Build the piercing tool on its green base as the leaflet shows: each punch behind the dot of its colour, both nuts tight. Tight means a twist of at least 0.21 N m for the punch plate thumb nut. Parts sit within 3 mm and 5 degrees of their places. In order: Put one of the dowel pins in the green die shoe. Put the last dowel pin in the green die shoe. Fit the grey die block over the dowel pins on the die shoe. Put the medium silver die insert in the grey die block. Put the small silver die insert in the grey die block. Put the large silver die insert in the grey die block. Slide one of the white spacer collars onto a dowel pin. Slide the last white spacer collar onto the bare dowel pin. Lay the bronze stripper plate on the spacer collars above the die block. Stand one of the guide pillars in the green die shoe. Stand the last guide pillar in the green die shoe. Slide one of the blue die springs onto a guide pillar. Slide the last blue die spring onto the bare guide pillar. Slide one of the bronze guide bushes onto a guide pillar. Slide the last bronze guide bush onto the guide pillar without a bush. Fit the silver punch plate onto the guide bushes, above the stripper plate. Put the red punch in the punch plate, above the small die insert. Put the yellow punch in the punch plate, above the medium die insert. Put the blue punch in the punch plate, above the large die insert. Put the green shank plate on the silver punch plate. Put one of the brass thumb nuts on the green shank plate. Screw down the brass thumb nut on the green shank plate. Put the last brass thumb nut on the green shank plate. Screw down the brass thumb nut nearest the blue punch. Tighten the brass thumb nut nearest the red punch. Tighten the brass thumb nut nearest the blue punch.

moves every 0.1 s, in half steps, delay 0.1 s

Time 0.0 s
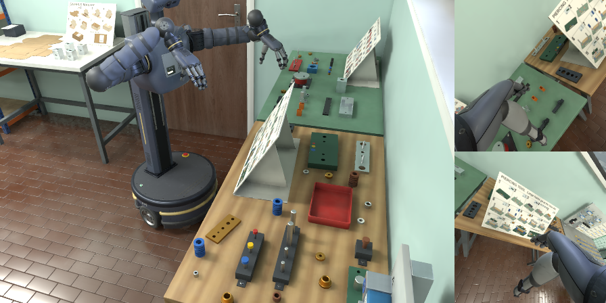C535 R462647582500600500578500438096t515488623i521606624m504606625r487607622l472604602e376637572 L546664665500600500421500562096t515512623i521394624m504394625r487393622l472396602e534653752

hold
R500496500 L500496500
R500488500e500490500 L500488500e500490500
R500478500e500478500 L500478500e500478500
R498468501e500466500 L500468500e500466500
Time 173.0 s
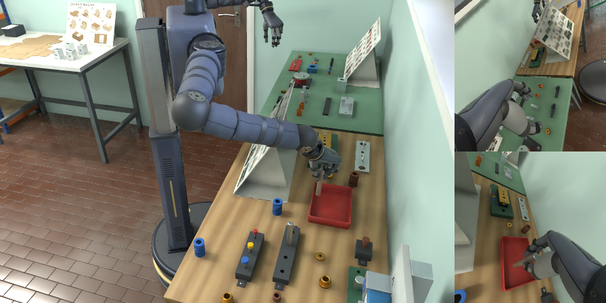C535 R567682477503600503577495563007t515536624i523558625m506558625r490543556l478541551e477605442 L547646691500600500455500589057t515489624i524418625m506417626r490460566l479460559e461604719

R555498591499468498500
R550498593500468500500
R546498594500466500500
R542498596500466500500
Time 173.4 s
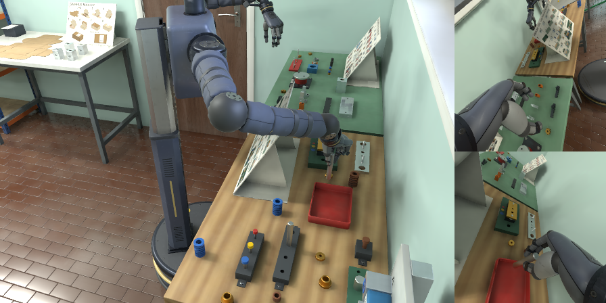C535 R579682498502600504559496581007t515536624i523558625m506558625r490543556l478541551e499607444 L547646691500600500455500589057t515489624i524418625m506417626r490460566l479460559e461604719

R539496599500468500500t500516495i499491497
R535496600502468499500e591502540
R531498599501468497500
R527496601499468498500
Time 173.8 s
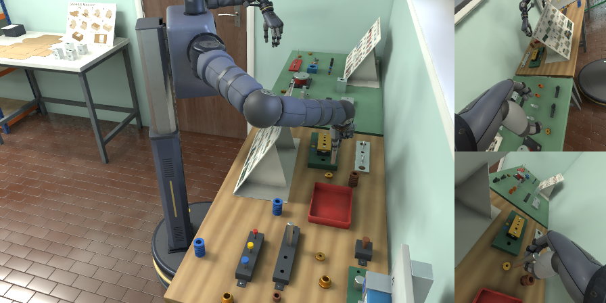C535 R587682516501600504540496592007t515536624i524558625m506558625r490543556l478541551e520608451 L547646691500600500455500589057t515489624i524418625m506417626r490460566l479460559e461604719

R521498603500466500500
R519498603500468500500
R515498604500468500500e574506571
R512498606500468500500e569504576
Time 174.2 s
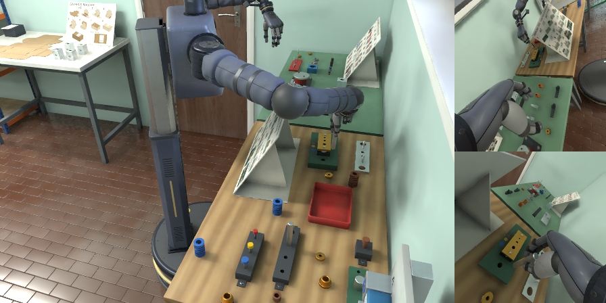C535 R593681542500600504512496599007t514536624i524558625m506558625r490543556l478541551e538611464 L547646691500600500455500589057t515489624i524418625m506417626r490460566l479460559e461604719

R509498604500468500500e562508579
R505498606502470499500e557512584
R502500602502470499500e550516587
R500518589499474498500e540524584
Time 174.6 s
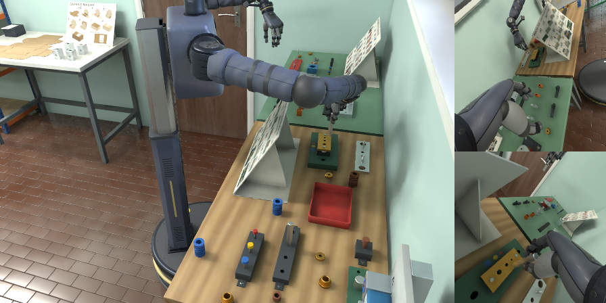C535 R595681565499600504488495599007t514536624i524558625m506558625r490543556l478541551e552612482 L547646691500600500455500589057t515489624i524418625m506417626r490460566l479460559e461605719

R500540570499480498500e528530573
R500544538e515528546
R500536513502496499500e501520516
R500520500
